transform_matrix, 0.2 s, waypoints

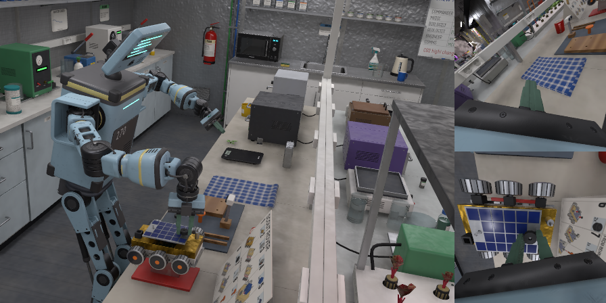R 527 -538 185, -2 -1 -100, 96 27 -2, 25. L 447 386 212, 73 -61 -31, -63 -43 -64, 0. Base. Camera 844 -1728 953, -16 92 -37, 98 20 9
right matrix: -0.270 0.963 -0.021 0.527 0.963 0.270 -0.005 -0.538 0.001 -0.022 -1.000 0.185; gripper: 0.025
left matrix: -0.252 -0.634 0.731 0.447 -0.668 -0.432 -0.606 0.386 0.700 -0.641 -0.315 0.212; gripper: 0.000
base: 0.000 0.000 0.000

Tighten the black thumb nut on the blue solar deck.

right matrix: 0.222 0.975 -0.023 0.528 0.975 -0.222 -0.007 -0.537 -0.011 -0.021 -1.000 0.186; gripper: 0.019
left matrix: -0.252 -0.634 0.731 0.447 -0.668 -0.433 -0.606 0.386 0.700 -0.641 -0.315 0.211
